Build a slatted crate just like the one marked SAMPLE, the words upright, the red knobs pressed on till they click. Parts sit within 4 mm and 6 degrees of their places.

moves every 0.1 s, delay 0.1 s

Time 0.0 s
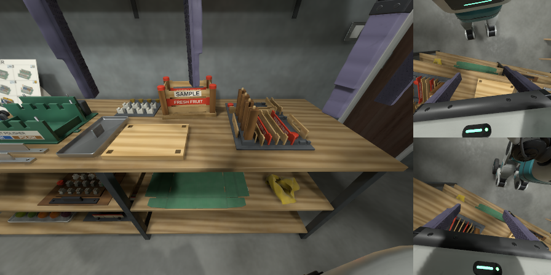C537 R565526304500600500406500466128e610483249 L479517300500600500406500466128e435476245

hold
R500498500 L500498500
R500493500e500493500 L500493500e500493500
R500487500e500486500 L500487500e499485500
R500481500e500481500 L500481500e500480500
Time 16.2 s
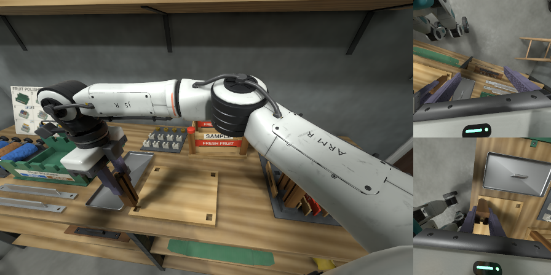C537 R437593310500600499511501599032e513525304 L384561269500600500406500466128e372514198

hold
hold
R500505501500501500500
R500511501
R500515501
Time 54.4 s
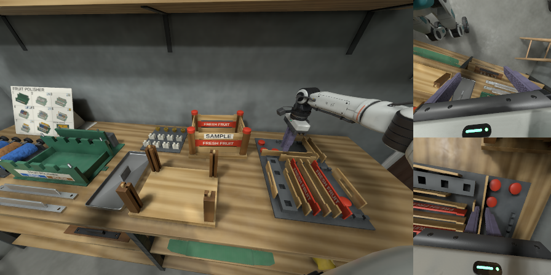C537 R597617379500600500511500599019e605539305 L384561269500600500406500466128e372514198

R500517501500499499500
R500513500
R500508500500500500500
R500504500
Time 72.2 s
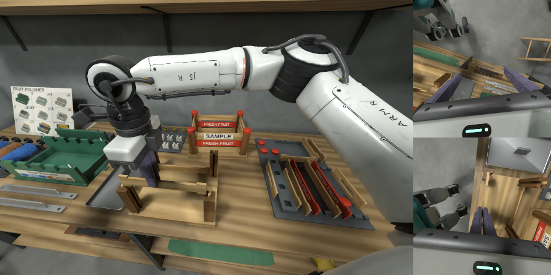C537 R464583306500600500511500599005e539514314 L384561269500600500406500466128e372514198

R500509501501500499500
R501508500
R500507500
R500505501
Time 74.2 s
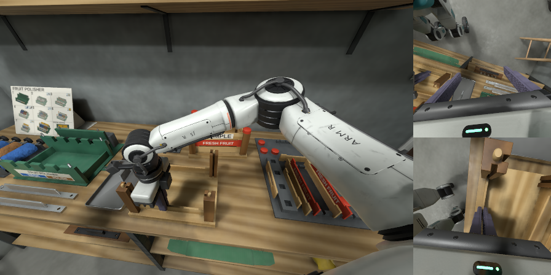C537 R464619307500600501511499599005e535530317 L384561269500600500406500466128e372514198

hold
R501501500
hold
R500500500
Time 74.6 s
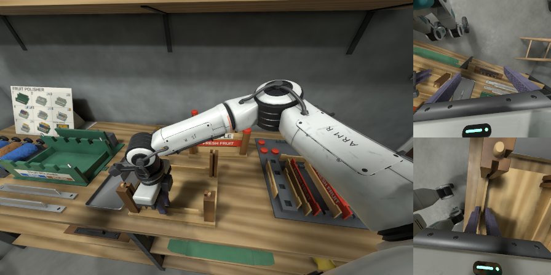C537 R464620307500600501511499599019e536531317 L384561269500600500406500466128e372514198

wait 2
R500492500
R500483500500500500497
R501475500
R506470500500498499500
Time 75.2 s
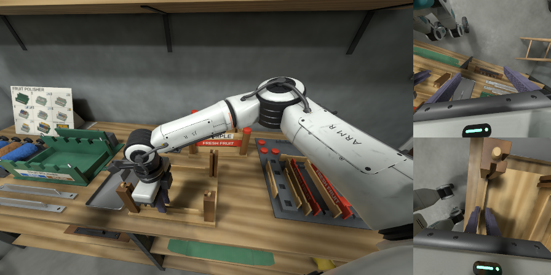C537 R464615307500600501511499599019e537527317 L384561269500600500406500466128e372514198

R520469504500492499500
R534470507500487500500
R541471508500485500500
R542471507499484499500
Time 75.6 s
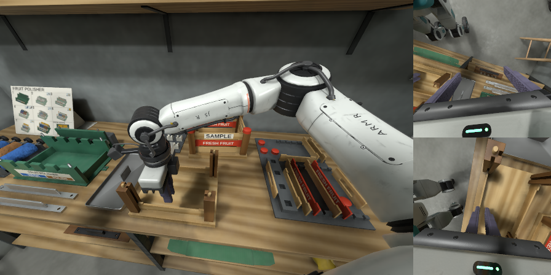C537 R475601309499600502497498600016e552521318 L384561269500600500406500466128e372514198

R542472507499484499500
R543474508499484499500
R545482508499483499500e544495493
R547492509500483499500
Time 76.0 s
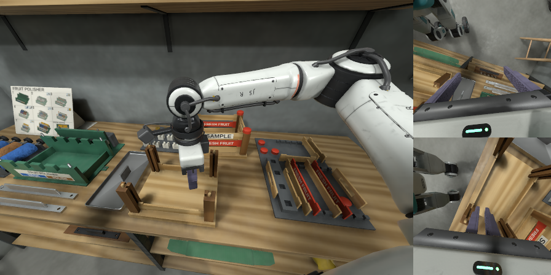C537 R494589313499600501473499596016e572517316 L384561269500600500406500466128e372514198

R548502509500483499500
R548509509500482498500
R548514509499482498500
R548516509499482499500
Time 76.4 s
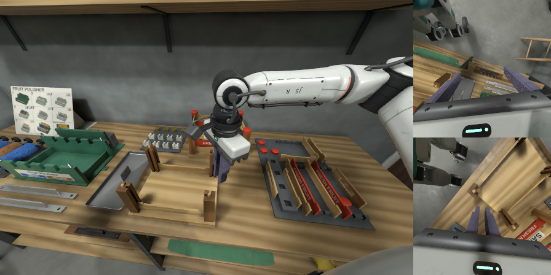C537 R515591317500600501447499585016e593523310 L384561269500600500406500466128e372514198

R548517509500482499500e542515478
R547516509500483499500e539513475
R547515509500483499500e536515473
R547516509500482499500e533515471
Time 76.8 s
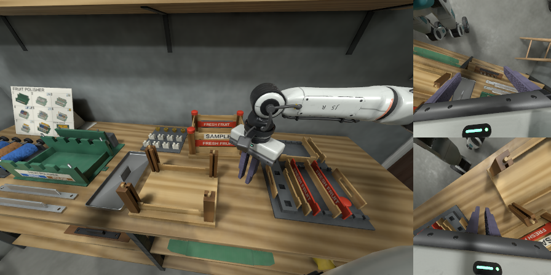C537 R536598321500600501427499568016e611531299 L384561269500600500406500466128e372514198

R547516509500482499500
R547515510500482499500
R548516509500482499500
R547516509500482499500
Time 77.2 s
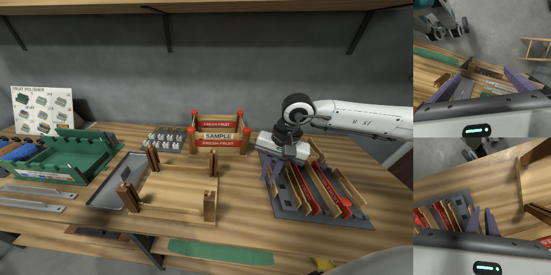C537 R558605325500600500411500545016e624537285 L384561269500600500406500466128e372514198

R545515509500483499500
R541514508500485500500
R534511506500487500500
R527509505500490499500
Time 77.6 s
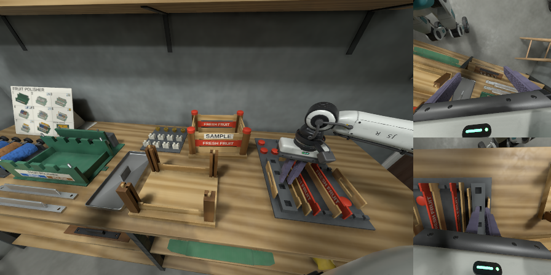C537 R577612328499600500403499522016e630541273 L384561269500600500406500466128e372514198

R519506504501493499500
R511503503501496499500
R505501501500498499500
hold
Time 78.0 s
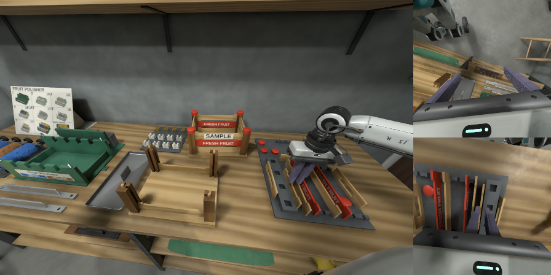C537 R584614330500600500401500513016e631542271 L384561269500600500406500466128e372514198

R500500500500500500500
hold
hold
R500507500
R500514500
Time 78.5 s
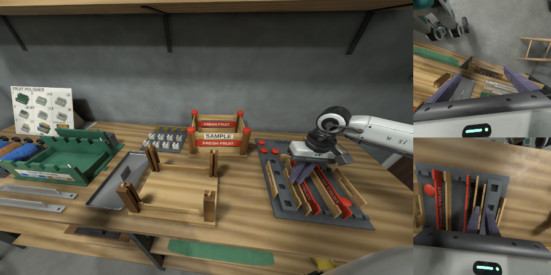C537 R584615330500600500401500513016e631542271 L384561269500600500406500466128e372514198

R501518500
R501518500
R500514500
R499509500
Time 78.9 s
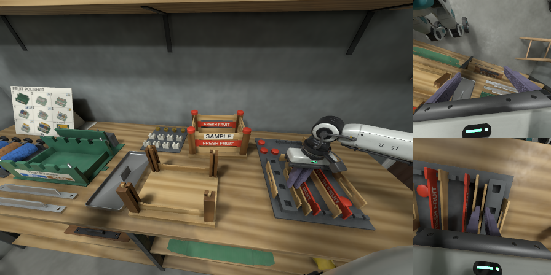C537 R584623330500600500401500513016e630542272 L384561269500600500406500466128e372514198

hold
R500501500
hold
R500500500500500500484
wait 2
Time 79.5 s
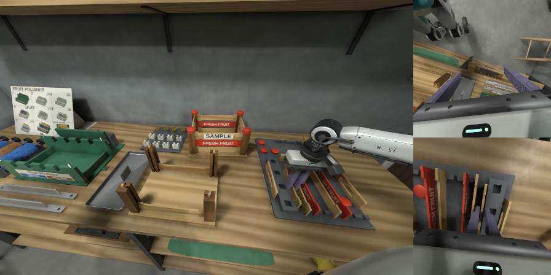C537 R584624330500600500401500513016e630542272 L384561269500600500406500466128e372514198

hold
hold
hold
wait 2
R500492500
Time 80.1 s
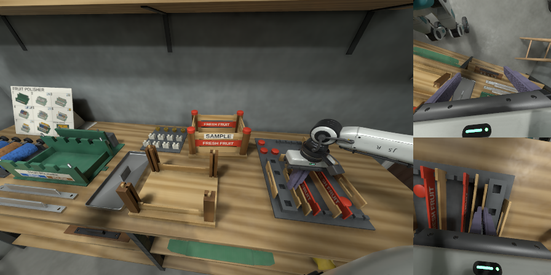C537 R584624330500600500401500513005e630542272 L384561269500600500406500466128e372514198

R500483500
R500478500
R498475500
R484472499
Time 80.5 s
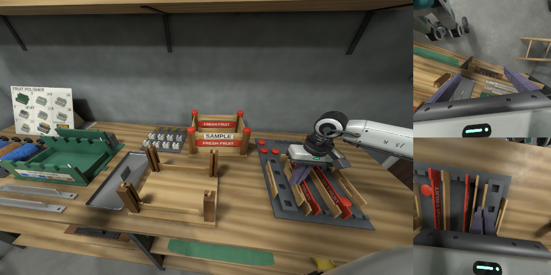C537 R584615330500600500401500513005e631542271 L384561269500600500406500466128e372514198

R469472498
R457475497
R452478496e483487531
R450479496e480484533
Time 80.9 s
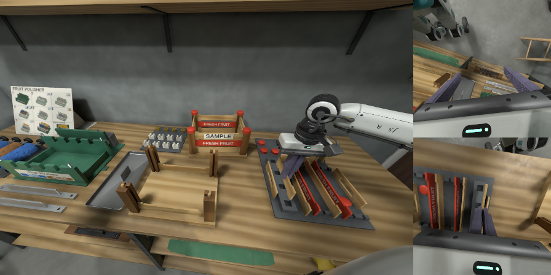C537 R567604328501600500401501513005e625538282 L384561269500600500406500466128e372514197

R450479496e477483533
R450479496
R450479496
R450480497
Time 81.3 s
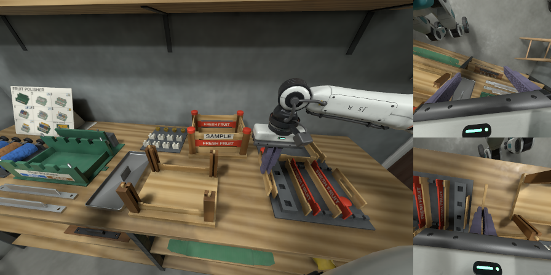C537 R544594327501600500401501513005e613530297 L384561269500600500406500466128e372514198

R450480497
R450479496e462480524
R450479496e459479521
R452480496e459483518
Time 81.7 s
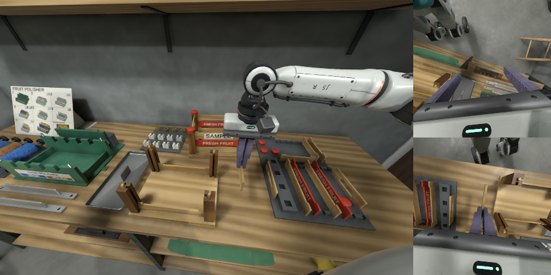C537 R522584325501600500401501513005e595522309 L384561269500600500406500466128e372514198

R455483497e461486514
R464491498e469491510
R473500498e478497507
R486507499e489501504
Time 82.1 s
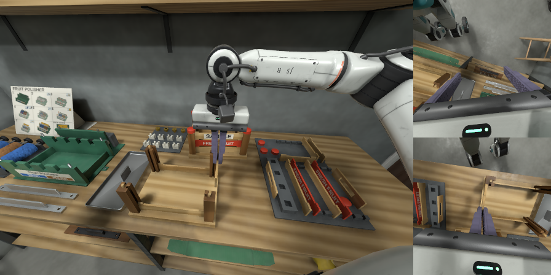C537 R506580324501600500401501513005e580518314 L384561269500600500406500466128e372514198

R496510500
R499506500500499501500
hold
hold
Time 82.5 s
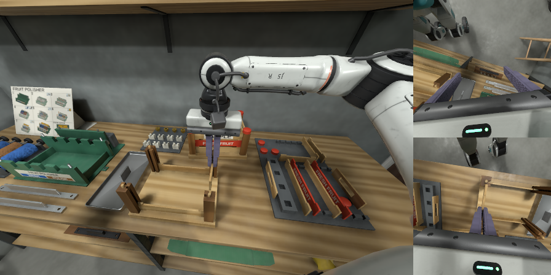C537 R504583324500600500401500512005e579519315 L384561269500600500406500466128e372514198

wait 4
R500504500
R500508501500500499500
R500509501
R500508500
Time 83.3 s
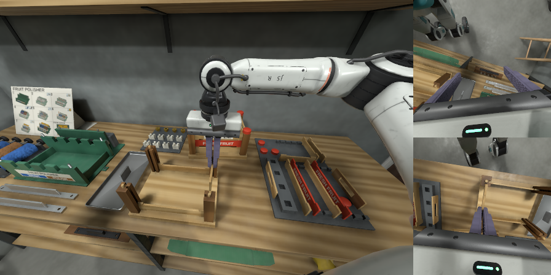C537 R504585324501600500401501512005e578520315 L384561269500600500406500466128e372514198

R500506500
R500505500
hold
hold
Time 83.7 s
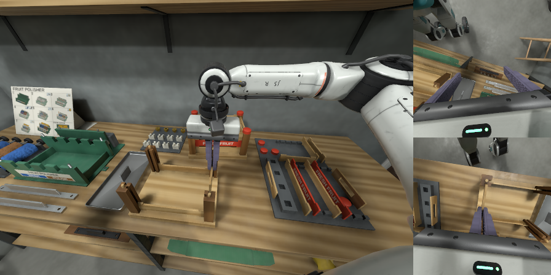C537 R504588324501600500401501512005e579521315 L384561269500600500406500466128e372514198

hold
R500508500
R500517500
R500525500
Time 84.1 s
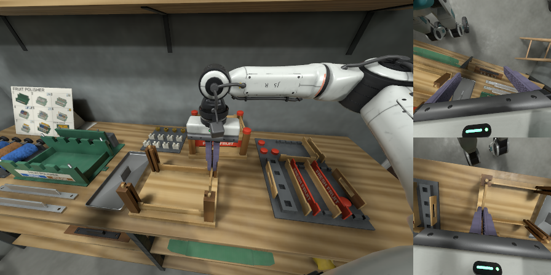C537 R504590324501600500401501512005e579522316 L384561269500600500406500466128e372514198

R500530500
R500533500
R500533500e500511502
R500533500
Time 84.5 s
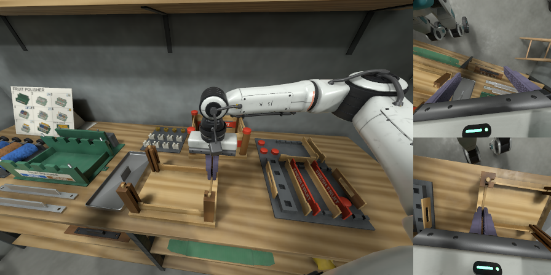C537 R504604324501600500401501512005e578528317 L384561269500600500406500466128e372514198

R500532500
R500527500
R500521500
R500514500
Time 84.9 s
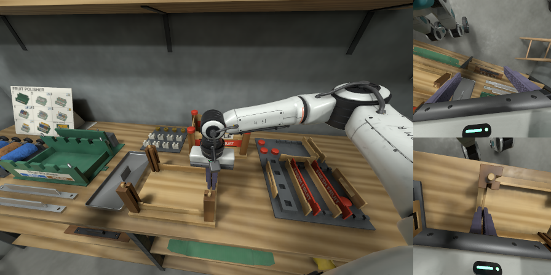C537 R504617324501600500401501512005e577533318 L384561269500600500406500466128e372514198

R500509500501500500514
hold
R500501500
hold
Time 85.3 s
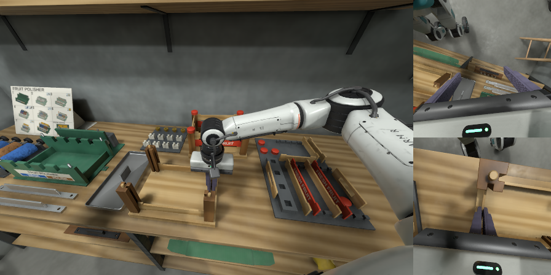C537 R504620324501600501401501512006e577535318 L384561269500600500406500466128e372514198

hold
hold
hold
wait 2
R500491500
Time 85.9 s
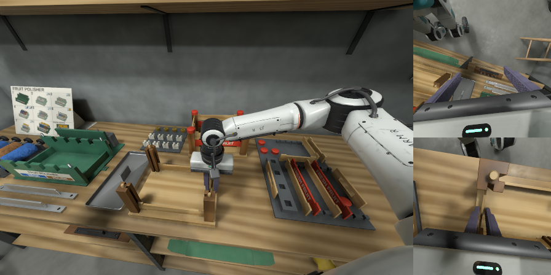C537 R504620324501600501401501512019e577535318 L384561269500600500406500466128e372514198

R501482501500501500500
R505476502499502500500
R510474504499504500500
R524484510500510500500
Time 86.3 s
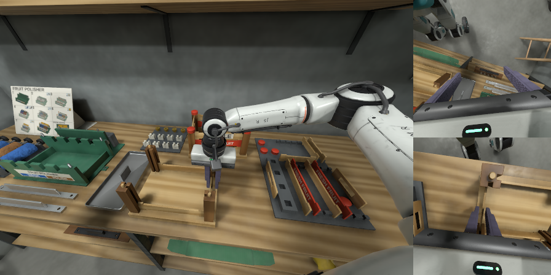C537 R507610325501600500401501515019e580531317 L384561269500600500406500466128e372514198

R538497516500516500500e533498488
R544503519500519500500e537501485
R544503519500519500500e534503484
R544502518500518500500
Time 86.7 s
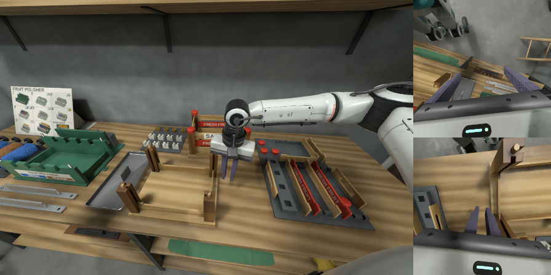C537 R525610333500600500409500541019e595531311 L384561269500600500406500466128e372514198

R544502519500519500500
R544502519500519499500
R544503519500518499500
R544503519500518500500
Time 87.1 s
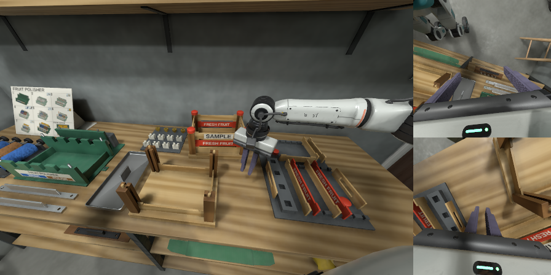C537 R544611341500600500424500565019e608534302 L384561269500600500406500466128e372514197

R544502519500519500500
R544502519500519499500
R543502519500519499500e513500486
R543502519501518500500
